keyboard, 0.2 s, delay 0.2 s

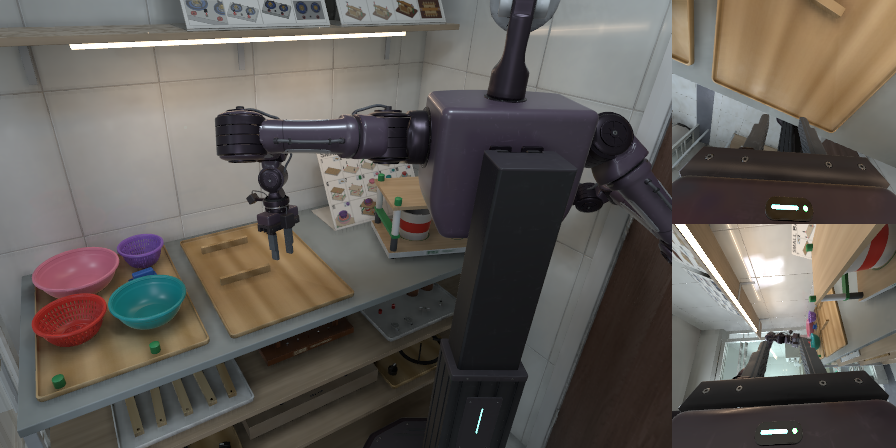R 510 509 1180, -97 -2 24, -2 100 2, 44. L -130 655 1040, 10 98 -18, 63 7 77, 42. Base. Camera 823, 1 48 88, 100 -2 0

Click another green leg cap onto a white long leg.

L> a38 f11 s28 k1 e5 l1
